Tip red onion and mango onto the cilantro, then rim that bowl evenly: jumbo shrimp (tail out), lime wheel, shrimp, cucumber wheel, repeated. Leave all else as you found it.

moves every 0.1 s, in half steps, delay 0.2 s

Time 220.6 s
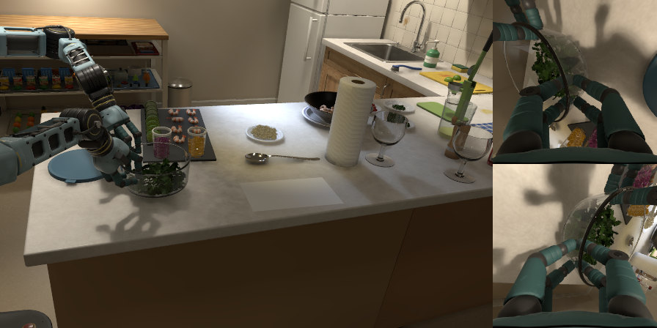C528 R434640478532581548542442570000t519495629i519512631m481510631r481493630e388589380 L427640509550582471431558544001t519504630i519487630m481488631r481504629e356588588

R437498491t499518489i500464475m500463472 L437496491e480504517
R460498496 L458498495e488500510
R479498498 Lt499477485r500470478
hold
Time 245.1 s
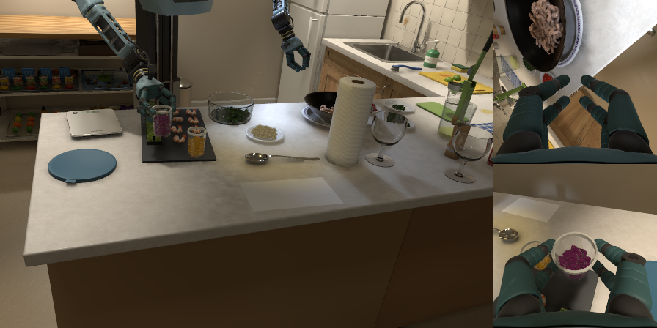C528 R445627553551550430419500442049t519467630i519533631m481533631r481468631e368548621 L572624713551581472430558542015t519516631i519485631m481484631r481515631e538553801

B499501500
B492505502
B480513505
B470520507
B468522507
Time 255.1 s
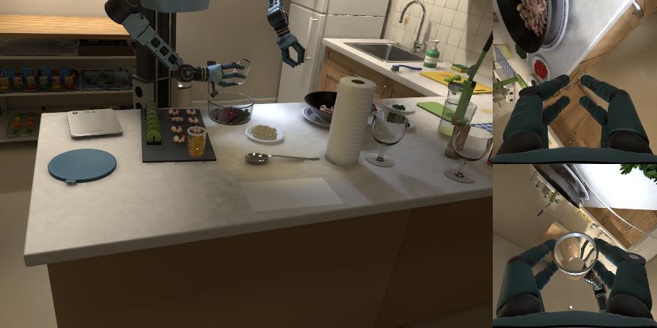C528 R503623657590516541461570560049t519468631i519533631m481533631r481468631e396561630 L569624732552581473430558540015t519516631i519485631m481484631r481515631e533553818

R506490541399498537500
R505486536399498537500e504556520
R501482516400502535500
R496480494406504532500
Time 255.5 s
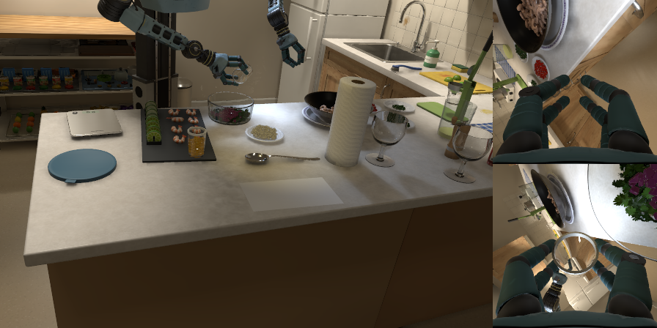C528 R504623663582553522444582514049t519468631i519533631m481533631r481468631e390566632 L569624732552581473430558540015t519516631i519485631m481484631r481515631e533553818

R476486450422506526500
R455494406441506520500
R433504373456506516500
R424508360464506514500
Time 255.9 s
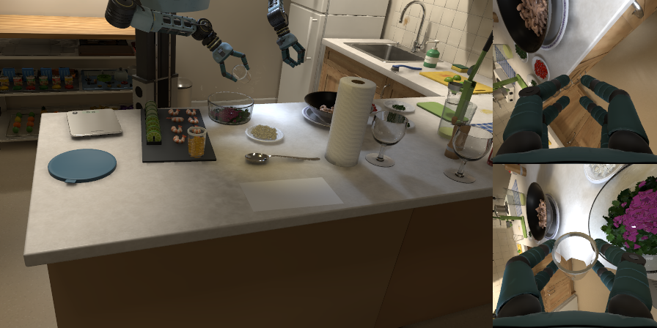C528 R503621660571569489430567476049t519468631i519533631m481533631r481468631e395566632 L569624732552581473429558540015t519516631i519485631m481484631r481515631e533553818

R423508359467506513500
R424510360470506512500
R426510361471506513500
R426512361472506511500
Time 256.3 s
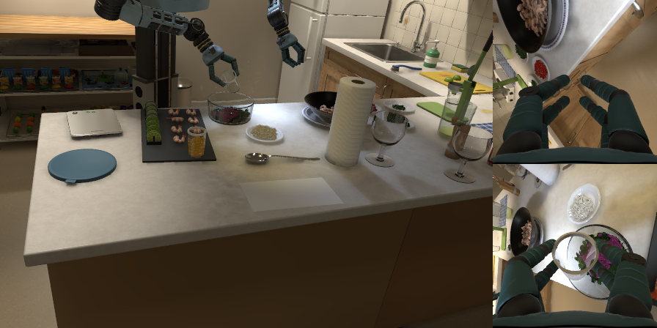C528 R491622636565570471425555465049t519468631i519533631m481533631r481468631e384559631 L568624732552581473430558540015t519516631i519485631m481484631r481515631e533553818

R425512363472504511500
R424512362472504511500
R423514363471504513500
R423514363471506513500
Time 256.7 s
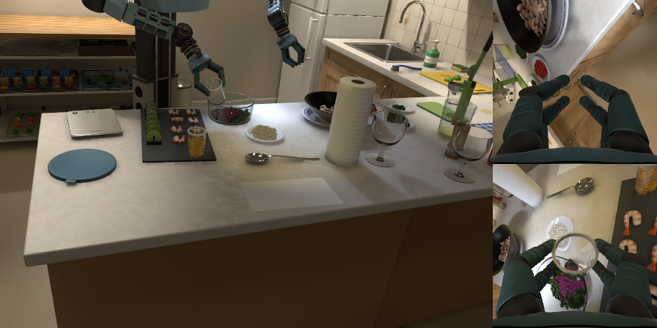C528 R479624612560569459420544458049t519468631i519533631m481533631r481468631e375555633 L569624732552581473430558540015t519516631i519485631m481484631r481515631e533553818

R424518364471506513500
R424518366472506511500
R424522366471504513500
R424524366471504513500
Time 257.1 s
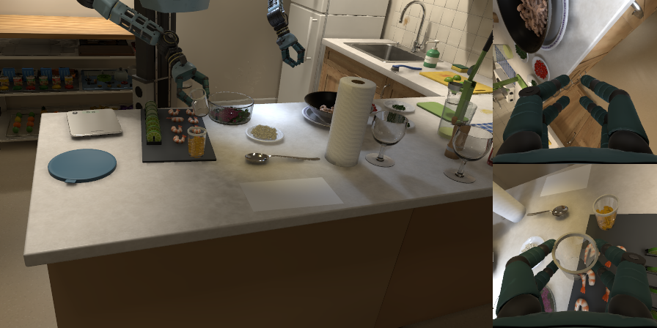C528 R466627589554565446417531454049t519468631i519533631m481533631r481468631e371553634 L569624732552581473430558540015t519516631i519485631m481484631r481515631e533553818

R425528367471506514500
R424534371469506514500
R431544383468506515500
R437556402468506515500
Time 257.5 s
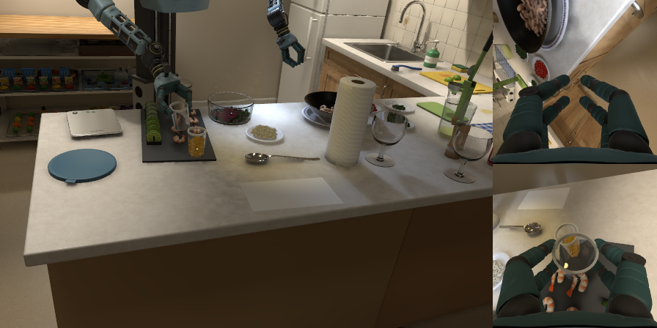C528 R453631565548559435414517452049t519468631i519533631m481533631r481468631e373556634 L569624731552581473430558540015t519516631i519485631m481484631r481515631e533553818

R458562437476504513500
R476560468485504508500
R492550494
R498536504
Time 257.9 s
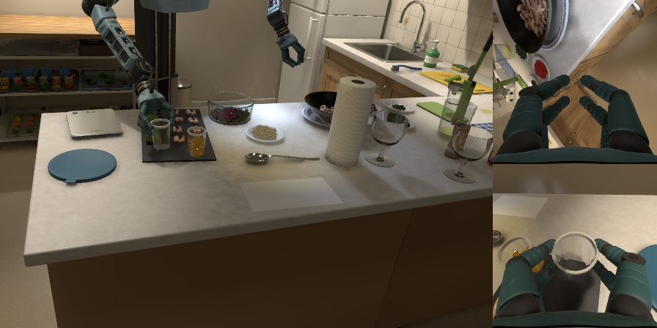C528 R444640549542551425412502453049t519468631i519533631m481533631r481468631e379566634 L569624731552581473430558540015t519516631i519485631m481484631r481515631e533553818

hold
R500508504
hold
hold
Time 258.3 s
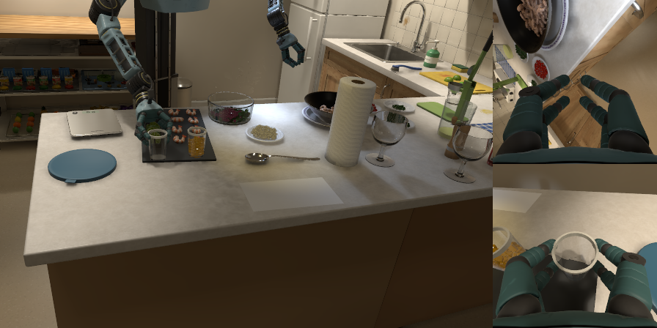C528 R443645548540550423411500454049t519468631i519533631m481533631r481468631e382569635 L569624732552581473430558540015t519516631i519485631m481484631r481515631e533553818

hold
Rt500504499i500493499m500494499r500506499
R500506504t499500500i500499500m500500501r500500501
Rt500498500i500502500m500502500r500498500
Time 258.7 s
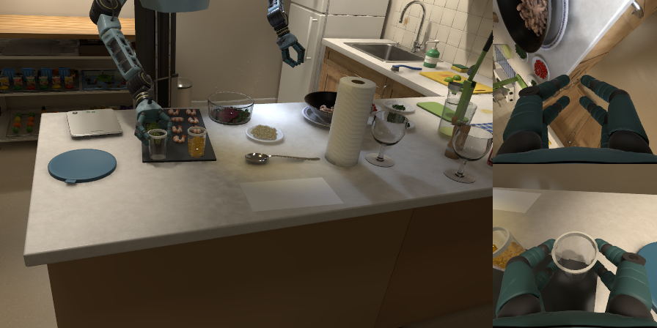C528 R443646548540550423411500454049t519468631i519533631m481533631r481468631e382569635 L569624732552581473430558540015t519516631i519485631m481484631r481515631e533553818

Rt500496500i500504500m500504500r500496500
Rt500489500i500510499m500510499r500489499
Rt500488501i500511500m500511500r500488500
Rt500492500i500507500m500508500r500491500
